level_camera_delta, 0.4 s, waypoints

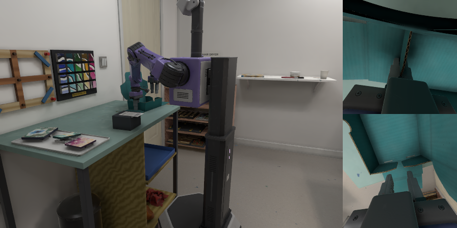R -134 277 1737, -1 100 0, -85 -1 53, 33. L -248 364 1538, 0 100 0, 49 0 87, 7. Base. Camera 383, 0 26 97, 100 0 0

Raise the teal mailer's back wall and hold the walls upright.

R530501561499567499467 L499510500499500500493
